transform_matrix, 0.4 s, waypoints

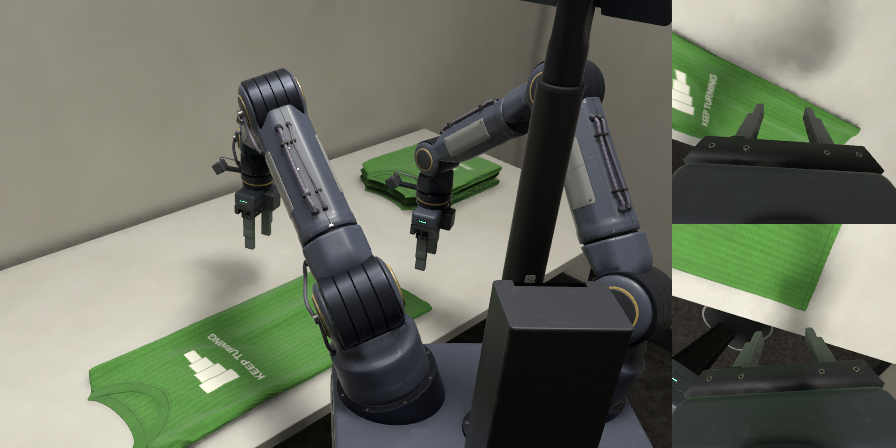R 456 32 168, -1 0 -100, 90 -44 0, 61. L 544 377 155, -2 1 -100, 89 -45 -2, 57. Base. Camera -812 289 961, 87 -5 -49, -3 -100 4
right matrix: 0.443 0.896 -0.005 0.456 0.896 -0.443 -0.001 0.032 -0.003 -0.005 -1.000 0.168; gripper: 0.061
left matrix: 0.454 0.891 -0.023 0.544 0.891 -0.454 0.008 0.377 -0.004 -0.024 -1.000 0.155; gripper: 0.057
base: 0.000 0.000 0.000

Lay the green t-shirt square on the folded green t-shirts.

right matrix: 0.572 0.821 0.002 0.400 0.821 -0.572 0.001 0.125 0.002 0.001 -1.000 0.160; gripper: 0.067
left matrix: 0.580 0.814 -0.004 0.516 0.814 -0.580 0.003 0.392 0.000 -0.005 -1.000 0.146; gripper: 0.064
